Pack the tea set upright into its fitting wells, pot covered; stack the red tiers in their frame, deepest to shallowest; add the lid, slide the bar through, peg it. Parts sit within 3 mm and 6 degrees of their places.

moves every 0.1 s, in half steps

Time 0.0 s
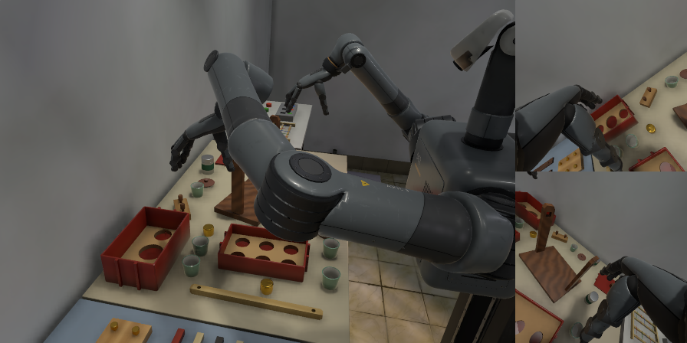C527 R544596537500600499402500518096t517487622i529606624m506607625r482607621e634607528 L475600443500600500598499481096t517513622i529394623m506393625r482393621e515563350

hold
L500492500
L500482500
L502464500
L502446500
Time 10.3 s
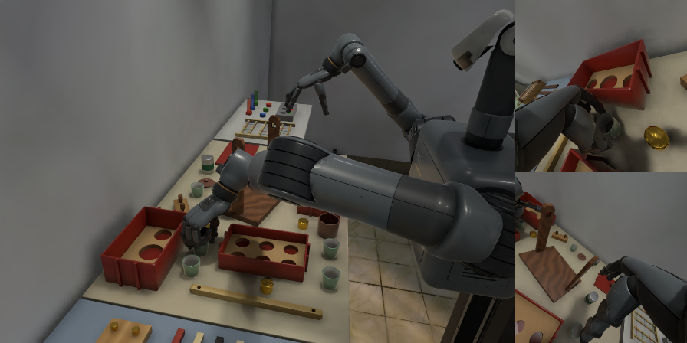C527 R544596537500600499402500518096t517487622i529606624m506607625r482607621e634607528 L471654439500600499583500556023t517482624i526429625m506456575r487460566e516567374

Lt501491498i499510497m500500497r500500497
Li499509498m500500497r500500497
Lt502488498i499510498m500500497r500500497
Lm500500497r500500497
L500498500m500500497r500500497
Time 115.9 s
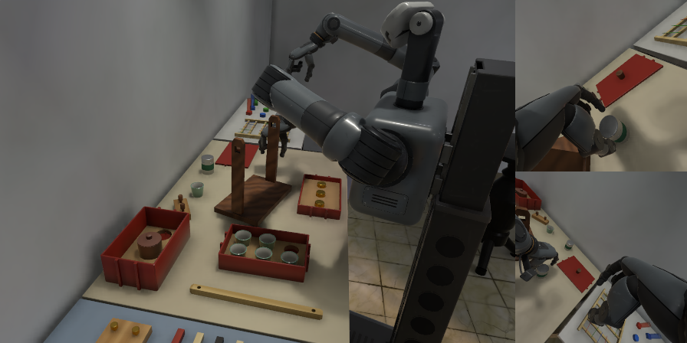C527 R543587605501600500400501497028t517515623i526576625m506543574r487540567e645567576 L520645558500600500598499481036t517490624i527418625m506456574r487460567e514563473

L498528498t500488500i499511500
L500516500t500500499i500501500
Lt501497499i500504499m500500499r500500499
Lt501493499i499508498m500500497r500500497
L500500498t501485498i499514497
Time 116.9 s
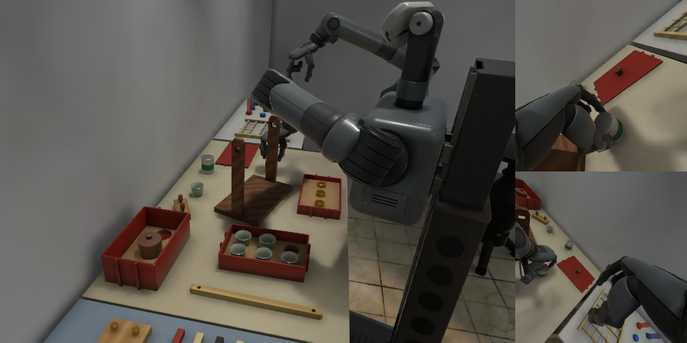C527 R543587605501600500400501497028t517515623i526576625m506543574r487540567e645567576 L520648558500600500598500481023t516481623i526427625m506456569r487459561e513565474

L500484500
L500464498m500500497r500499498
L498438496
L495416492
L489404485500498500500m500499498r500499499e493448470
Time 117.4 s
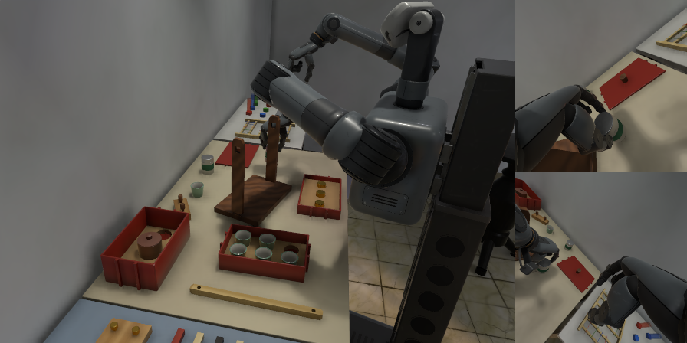C527 R543587605501600500400501497028t517515623i526576625m506543574r487540567e645567576 L519636557500600500598500481023t516481623i526427625m506456565r487459558e512558471

L484402475e491446463
L481402470500496500500e486450457
L475404464e486454455
L473406462498496500500e490456453
L475408464498496500500e494460454
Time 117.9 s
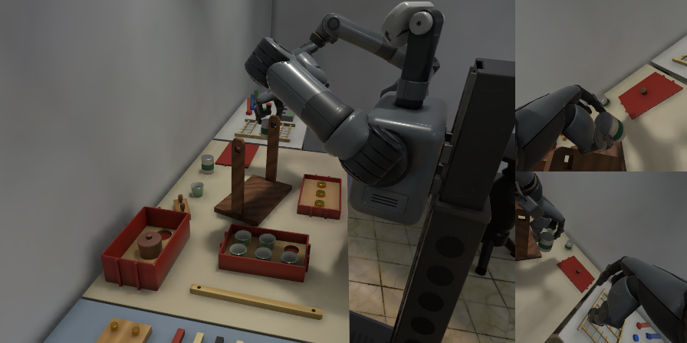C527 R543587605501600500400501497028t517515623i526576625m506543574r487540567e645567576 L513609549500600500599500484023t516481623i526427625m506455563r487458557e509544459

L477406464498496500500e496462456
L475406464498496500500e496466456
L473406462500496500500e498468456
L470412458500496500500e498470454
L463428445498496500500e491478445
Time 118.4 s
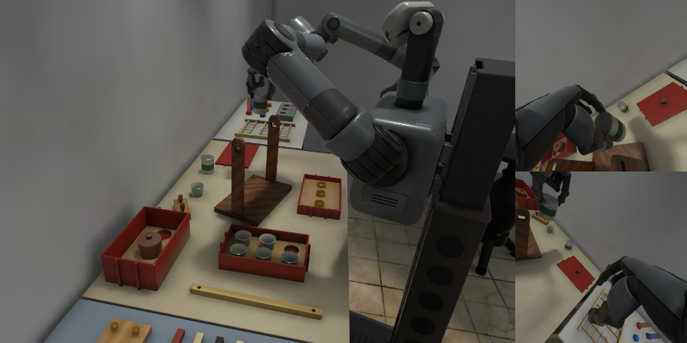C527 R543587605501600500400501497028t517515623i526576625m506543574r487540567e645567576 L507586540500600500599500487023t516481623i526427625m506455563r487458557e508535445

L452450432498494500500e484486431
L445474422e479496422
L441492417500496500500e477504416
L440500415500496500500e479510416
L440500415498496500500e485512415
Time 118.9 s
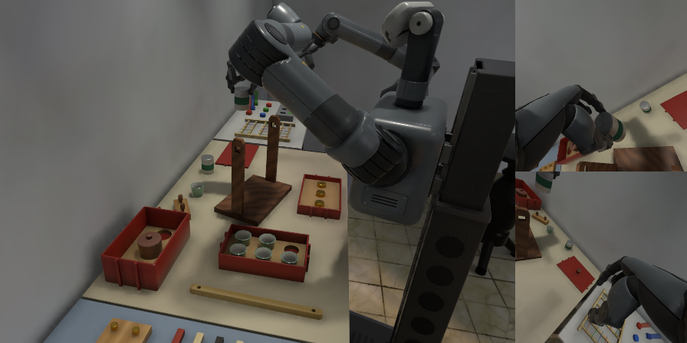C527 R543586605501600500400501497028t517515623i526576625m506543574r487540567e645567576 L491577517500600500600500492023t516481623i526427625m506455563r487458557e502534424

L440500415498496500500e491514416
L443500417498496498500e495516420
L443500417500496500500e501518422
L441500417500496500500e505520423
L440500415498496500500e510522427
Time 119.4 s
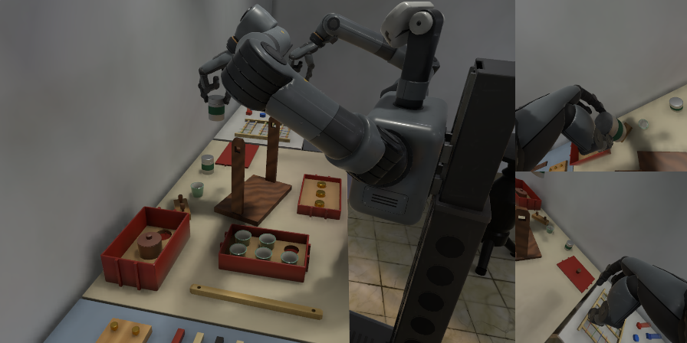C527 R543587605501600500400501497028t517515623i526576625m506543574r487540567e645567576 L474577494500600500600500495023t516481623i526427625m506455563r487458557e502539400

L443500417498494500500e514522431
L443506417
L443514419500496500500
L450538428500496500500
L456560438500496500500
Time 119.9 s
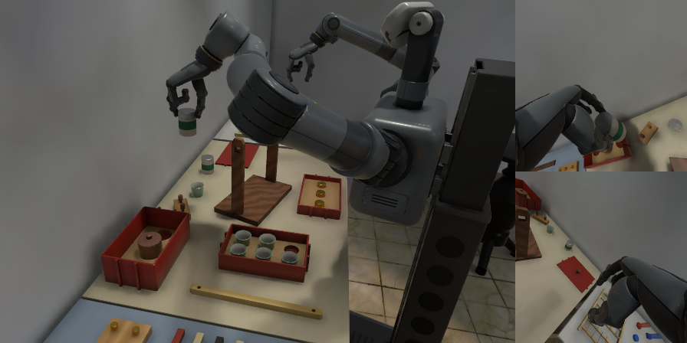C527 R543586605501600500400501497028t517515623i526576625m506543574r487540567e645567576 L458581472501600500600499499023t516481623i526427625m506455563r487458557e506547383

L461576447500496500500
L466584455500496502500
L468586455500496502500
L470586454500494500500e512520475
L472588456
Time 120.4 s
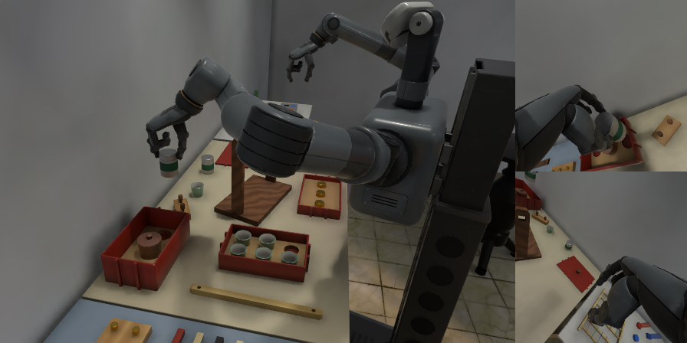C527 R543586605501600500400501497028t517515623i526576625m506543574r487540567e645567576 L449604458500600500600500503023t516481623i526427625m506455563r487458557e509555373

L472588460500496500500
L479594470
L486596481500498502500t504487498i499513497r500499499
L493594491
L498588496
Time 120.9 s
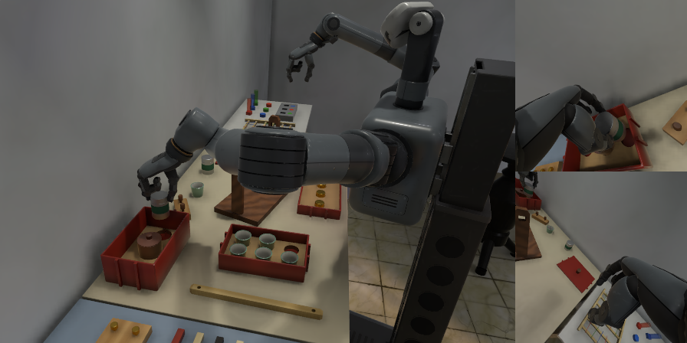C527 R543587605501600500400501497028t517515623i526576625m506543574r487540567e645567576 L444631451500600499600500506023t517481624i526427625m506455563r486457556e508562371

L500566500e485510513
L502544500e491506509
L502518502
L502506500
hold
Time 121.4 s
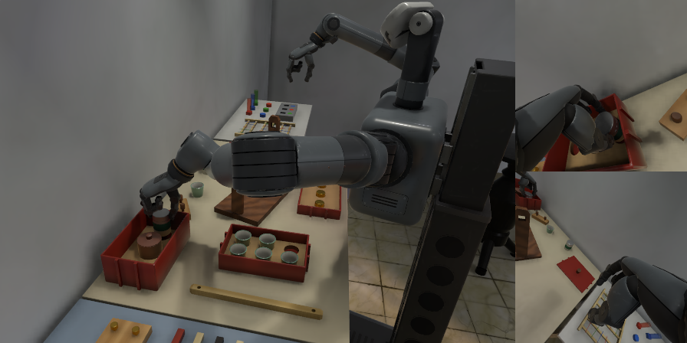C527 R543587605501600500400501497028t517515623i526576625m506543574r487540567e645567576 L444641451500600500600500506023t518481624i526427625m506455563r486457556e505564373

hold
hold
L500504500t501486498
L500512498
L500516498
L500518500
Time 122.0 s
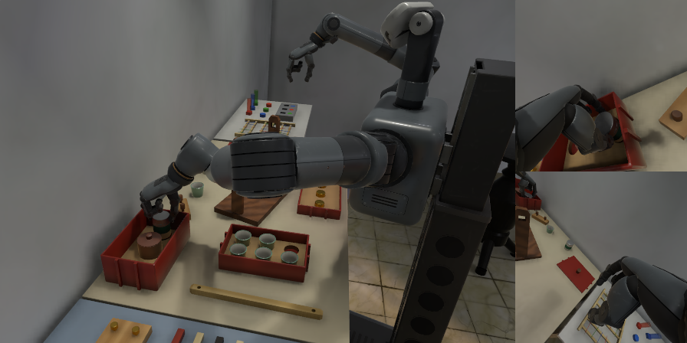C527 R543587605501600500400501497028t517515623i526576625m506543574r487540567e645567576 L444644451500600500600500506023t517481624i526427625m506455563r486457556e505565373

L500518500
L500516500
L500508500
L500502500
hold
hold
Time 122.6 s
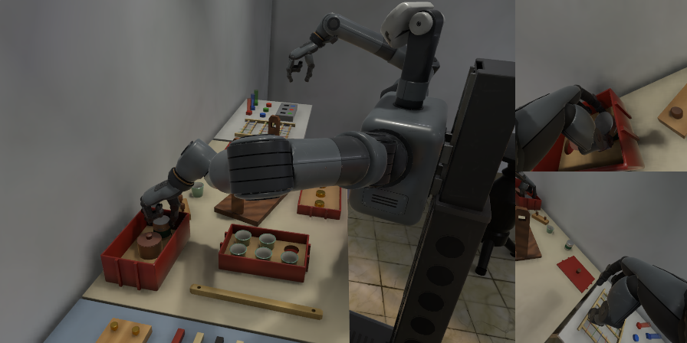C527 R543587605501600500400501497028t517515623i526576625m506543574r487540567e645567576 L444647451500600500600500506023t516481624i526427625m506455563r486457556e504566374

hold
Lt501493499i499506499
L500498500t499500500i500501500
Lt500501500i500499500
Lt500502500i500499500
Lt501502500i500498500
Lt500503500i500497500
Lt500504500i500495500m500501504r500502504
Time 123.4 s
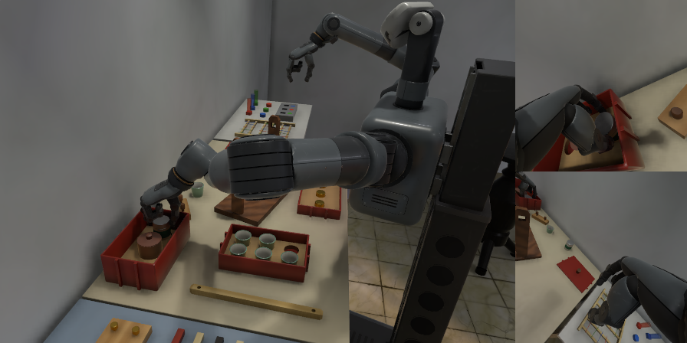C527 R543587605501600500400501497028t517515623i526576625m506543574r487540567e645567576 L443647451500600500600500506028t516484624i526424625m506455563r486457556e504566374

L500498500t500503500i500497500m500500506r500503506
L502484500m500500506r500503506
L504466500m500500506r500501506
L502440496m500500505
L501418490m500501504r500500503
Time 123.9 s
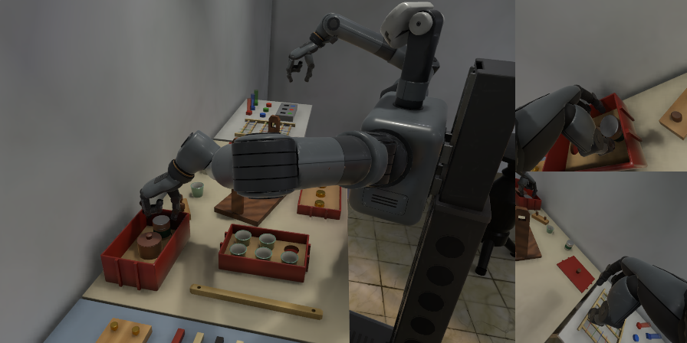C527 R543587605501600500400501497028t517515623i526576625m506543574r487540567e645567576 L444639451500600500600500506032t516487624i526421625m506456572r487460565e506564372

L504408480m500500503r500500502
L505406467
L508408455500502498500
L509412445
L509416439
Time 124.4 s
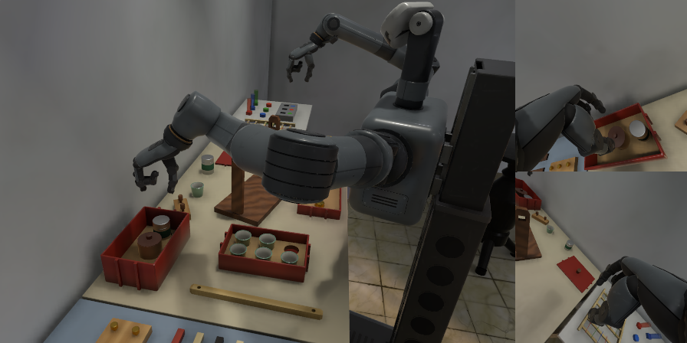C527 R543587605501600500400501497028t517515623i526576625m506543574r487540567e645567576 L445614440500600500600500505032t516487624i526421625m506456575r487460567e519559362

L509416439500502500500
L509416439
L509418441
L509420443498502498500
L507430447
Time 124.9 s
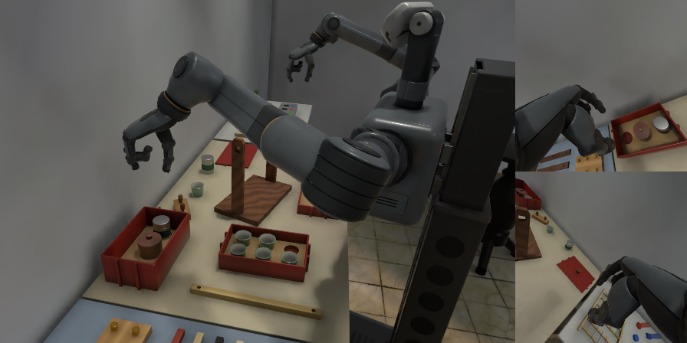C527 R543587605501600500400501497028t517515623i526576625m506543574r487540567e645567576 L448591424500600500600500503032t516487624i526421625m506456575r487460567e531560355

L505462461
L502494478500500500500
L501506490
hold
hold
hold
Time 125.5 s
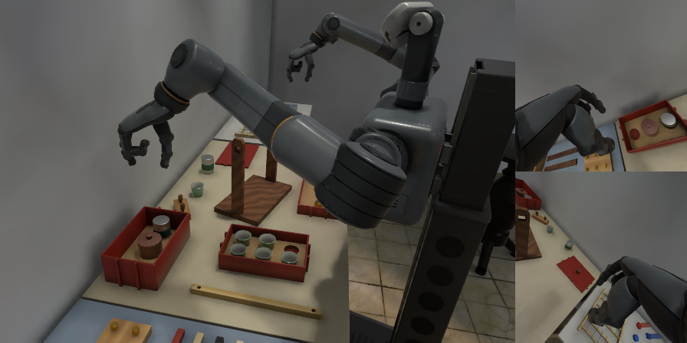C527 R543587605501600500400501497028t517515623i526576625m506543574r487540567e645567576 L449587418500600500600500503032t516487624i526421625m506456575r487460567e535561353

B500500504
B500500518
B500500537
R496498496 L500500496 B500500553
L499502494 B500500560
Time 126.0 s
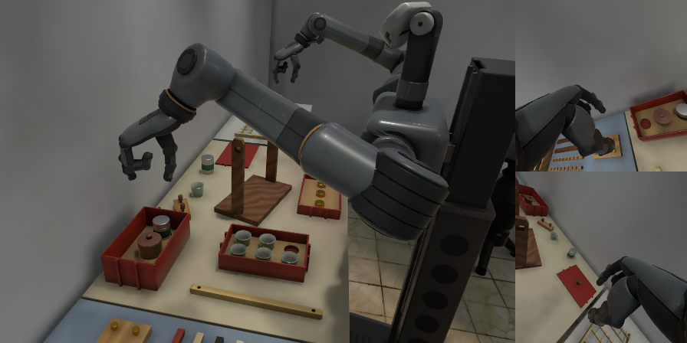C527 R525586596500600500401500485028t517515623i526576625m506543574r487540567e633567579 L455586400500600500599500515032t516487624i526421625m506456575r487460567e545561347

B500500560
B500500552
B500500538
B500500519
R502502504
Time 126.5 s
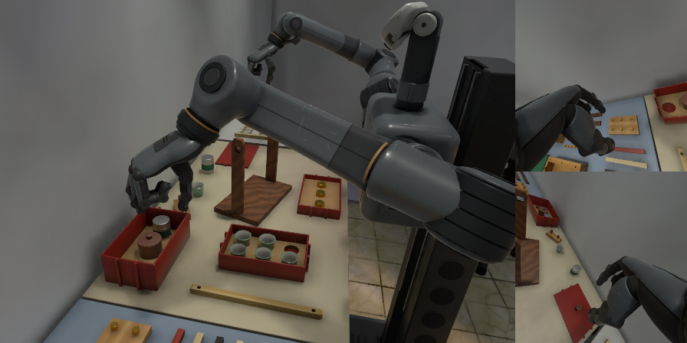C527 R506586583501600500405501470028t517515623i526576625m506543574r487540567e611567583 L465587378500600500596500529032t516487624i526421625m506456575r487460567e565561339

L498498504
R502500502
hold
hold
hold
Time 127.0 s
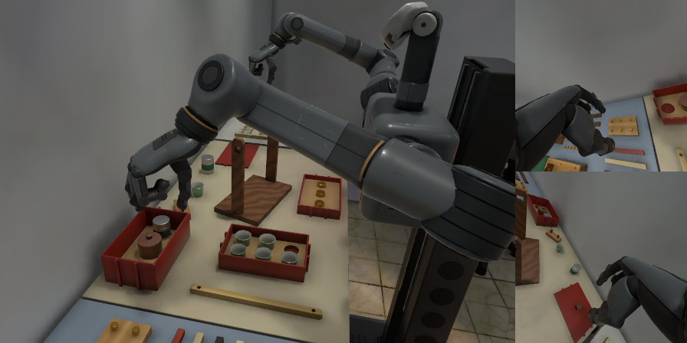C527 R507586584501600500404501471028t517515623i526576625m506543574r487540567e612567583 L464587379500600500596500528032t516487624i526421625m506456575r487460567e564561339

hold
R500502498i500501500
R493508489500498500500t500496500i500505500
R484518477500494500500
R470532458500490500500
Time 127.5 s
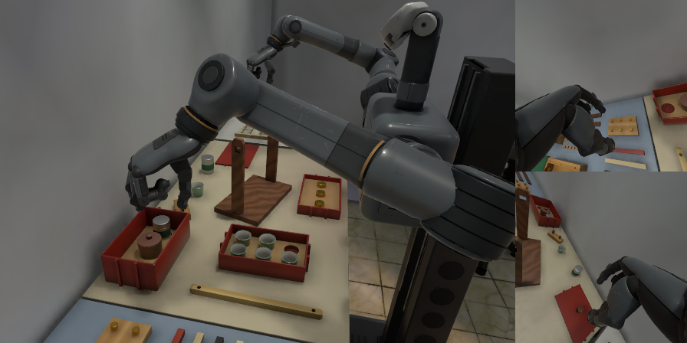C527 R504589580501600500405501468033t517512623i527581625m506543574r487540567e612566583 L464586379500600500596500528032t516487624i526421625m506456575r487460567e564561339

R459544443500488500500
R454552436500486500500
R454554430500484502500
R454556428500484502500
R452556428500484500500
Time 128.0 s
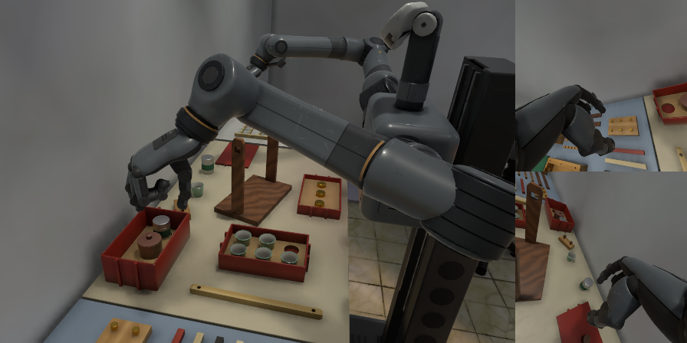C527 R491604562501600501411501455034t517512623i527581625m506543574r487540567e602558583 L464586379500600500596500529032t516487624i526421625m506456575r487460567e564561339

R452556430498484500500
R450558428498484502500
R452556428498484502500
R452556430500484502500
R452556430500484502500
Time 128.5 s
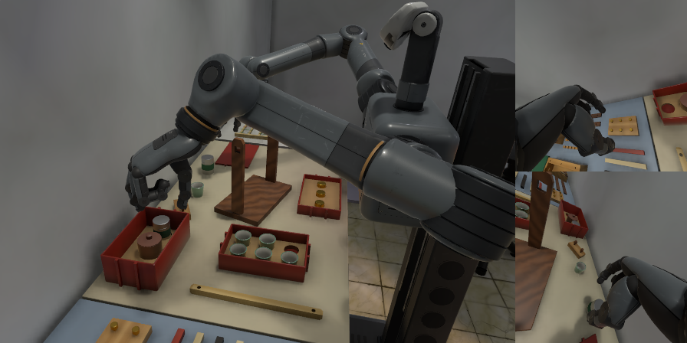C527 R478620542501600501419501442035t517511623i527581625m506543574r487540567e582549579 L464586379500600500596500529032t516487624i526421625m506456575r487460567e564561339

R452556428498484502500e413488471
R450556428498484502500
R450554430500484502500
R450556430500484502500
R452556430498484502500
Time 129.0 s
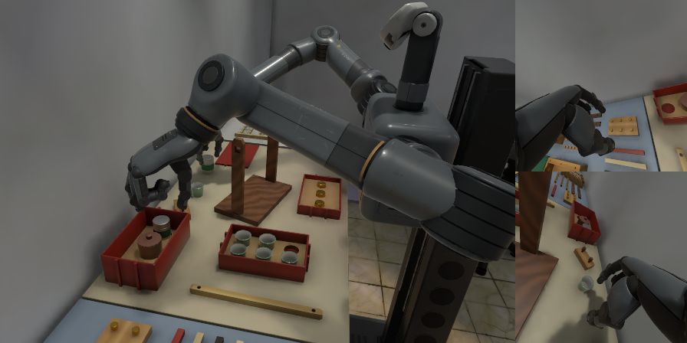C527 R464636523501600500429501430035t517511623i527581625m506543574r487540567e558550571 L464587379500600500596500529032t516487624i526421625m506456575r487460567e564561339

R454554434498486502500e424530462
R459550441500488502500e434530462
R472544460500492502500e456528474
R488534483e477520488
R496516496e492508497
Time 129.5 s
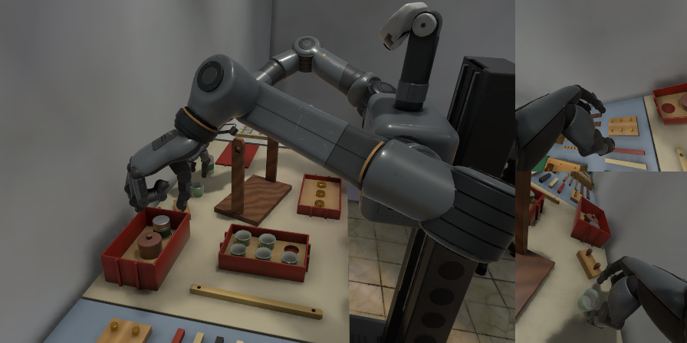C527 R457648512501600500435501424035t517511623i527581625m506543574r487540567e543557563 L464587379500600500596500529032t516487624i526421625m506456575r487460567e564561339

Re498500498
R500500500
hold
hold
hold
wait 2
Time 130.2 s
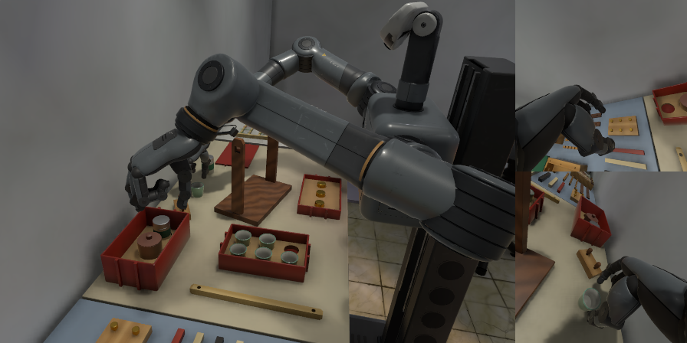C527 R457648512500600500434500425035t517511623i527581625m506543574r487540567e543557563 L464587379500600500596500528032t516487624i526421625m506456575r487460567e564561339

R500510500500498500500
R500522502500498498500t500504500i500497500
R500526502t500510500i499492500
R502524500t500504500i499494500
R502514498t501504500i500496500r500500499
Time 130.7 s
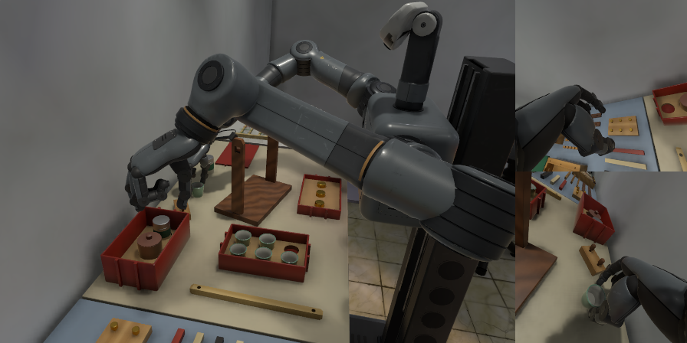C527 R457653512501600500435501424025t517518623i526575625m506543574r487540567e541560563 L464587379500600500596500528032t516487624i526421625m506456575r487460567e564561339

Rt501508499i500493499m500500497r500500497
R500500500t501511499i500491499
Rm500500497r500500497
Rt500510499i499490498m500500497r500500497
Rt501510499m500500497r500500497
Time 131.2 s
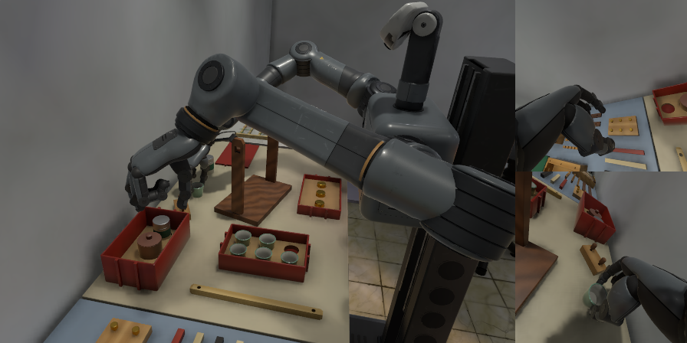C527 R457653512501600500435501424021t516521623i526573625m506543571r487540563e541561563 L464587379500600500596500529032t516487624i526421625m506456575r487460567e564561339

Ri499489498m500500497r500500497
Rm500500497r500500497
R500498502
R500484502m500500497r500501498
R500464500
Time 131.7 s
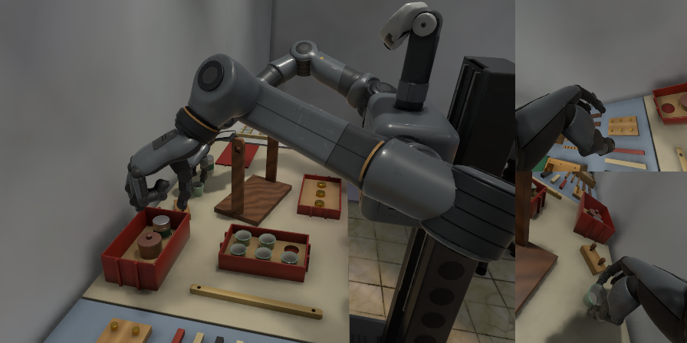C527 R457652512501600500435501424021t516521624i526573625m506543566r487540559e542560563 L464587379500600500596500529032t516487624i526421625m506456575r487460567e564561339

R502436496e516466501
R506414495t502511498i499490498m500501498r500501499
R509400493500498500500
R513398489500496500500e531462505
R515398485500488500500e524468502
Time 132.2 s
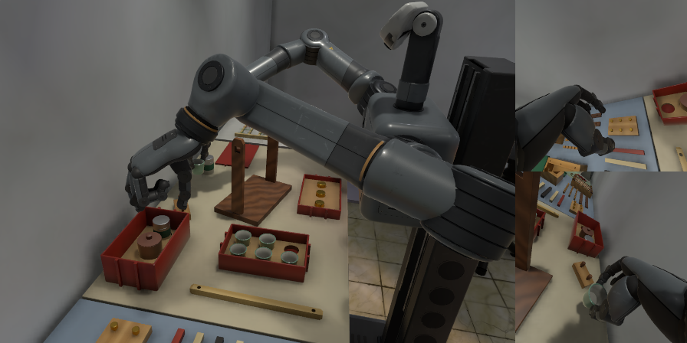C527 R458632511501600500436500423021t516521624i526573625m506544564r487542557e549550564 L464587379500600500596500528032t516487624i526421625m506456575r487460567e564561339

R518398478500478498500e518480502
R524400476502474498500e514484501
R528402473500474498500e512482497
R529404469500474500500e510480495
R535408465500472500500e505480492
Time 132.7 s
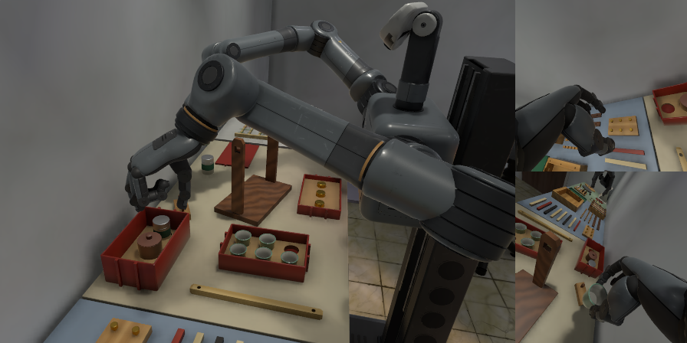C527 R466602503500600501455501411021t516521624i526573625m506544563r487542557e553544564 L464586379500600500596500528032t516487624i526421625m506456575r487460567e564561339

R542416456500472498500e505482490
R552426447500470498500e503482488
R561444438500470498500e503482488
R566458432500470498500e503484490
R570476428500472498500
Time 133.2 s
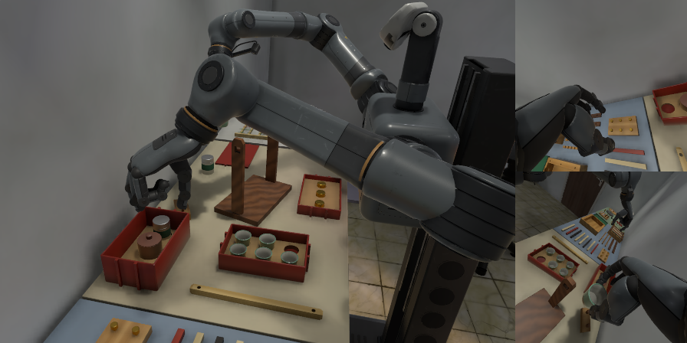C527 R481583488501600501482501402021t516521624i526573625m506544563r487542557e555539562 L464587379500600500596500528032t516487624i526421625m506456575r487460567e564561339

R572490425500472498500e492502495
R574498423500474498500t503510498r500501499
R572500425498476500500
R574506425498474500500e479508490
R572514425500472498500
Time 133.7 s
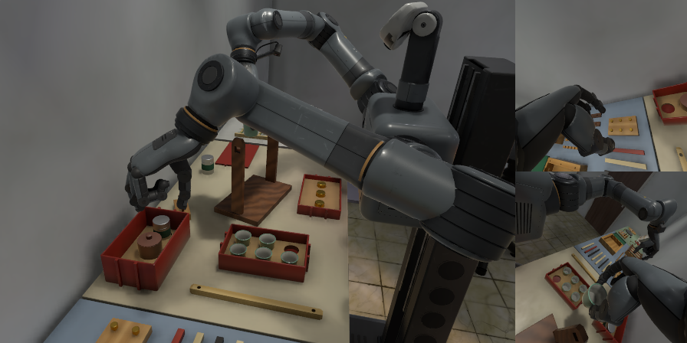C527 R501582467500600501507501400022t517521623i526573625m506544563r486543556e552539559 L464586379500600500596500528032t516487624i526421625m506456575r487460567e564561339

R568530430500472498500
R565546434498472498500e462522479
R557560441498470500500e456532478
R550574449498470500500e458528474
R543584458500474498500e461526471
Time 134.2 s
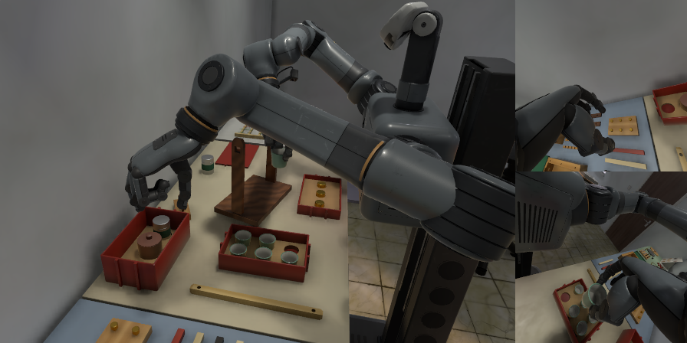C527 R518596450501600501535501406022t517521623i526573625m506544563r486543556e541545552 L464586379500600500596500529032t516487624i526421625m506456575r487460567e564561339

R535590463500474498500e461530469
R529594469498474500500e461536469
R526598474498476500500e461540469
R522598480500482500500e468538473
R517598484500488500500e471538472
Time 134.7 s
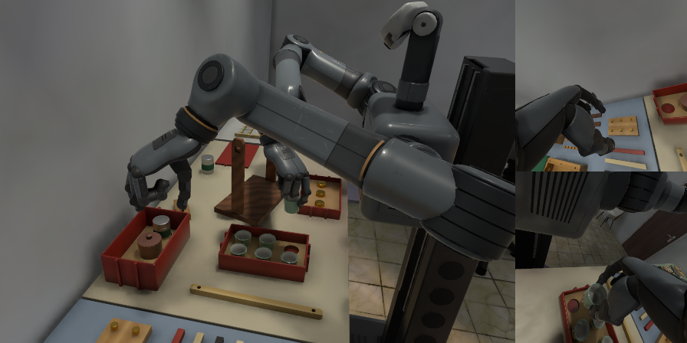C527 R526623442501600501555500416022t517521623i526573625m506544563r486543556e530555543 L464587379500600500596500529032t516487624i526421625m506456575r487460567e564561339

R511598489e478534478
R507590493498498502500
R504568498
R500544500
R500522502
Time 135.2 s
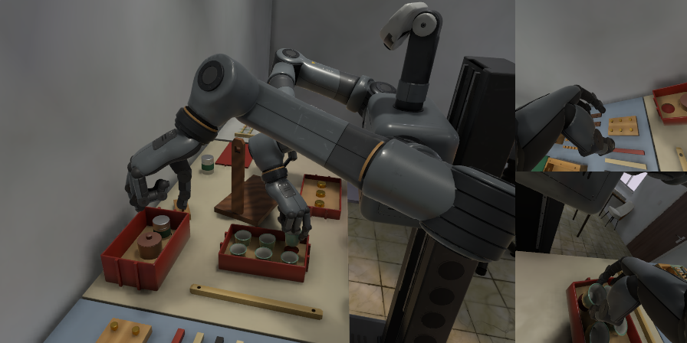C527 R528644440501600501557500418022t517521623i526573625m506544563r486543556e526563538 L464587379500600500596500529032t516487624i526421625m506456575r487460567e564561339

hold
hold
hold
hold
R500508498
R502516496
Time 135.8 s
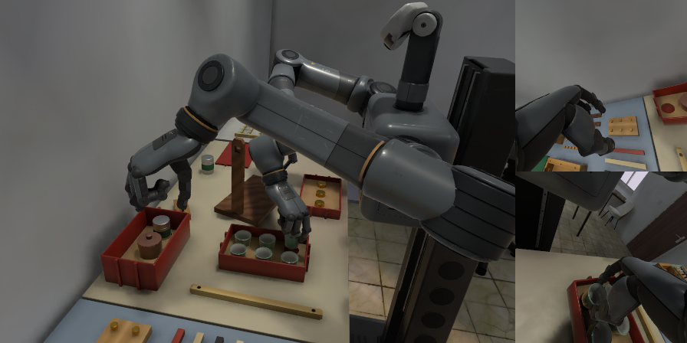C527 R528646440500600501557500418022t517521623i526573625m506544563r486543556e525564538 L464587379500600500596500528032t516487624i526421625m506456575r487460567e564561339

R502520496
R500522498e497500494
R500522500e497500494
R500518500
R500512500
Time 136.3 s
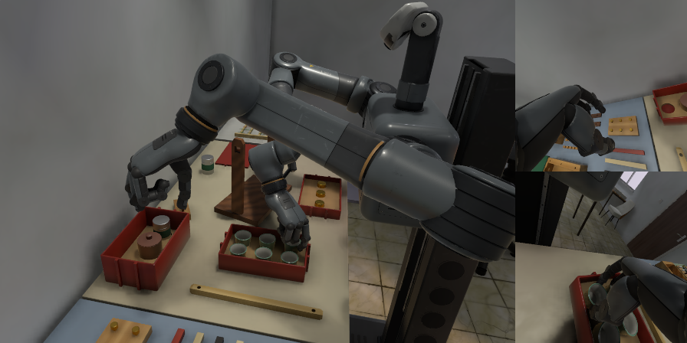C527 R528652439501600501557500418022t517521623i526573625m506544563r486543556e524566536 L464586379500600500596500528032t516487624i526421625m506456575r487460567e564561339

hold
hold
R502500500500500502500
hold
Rt500511498
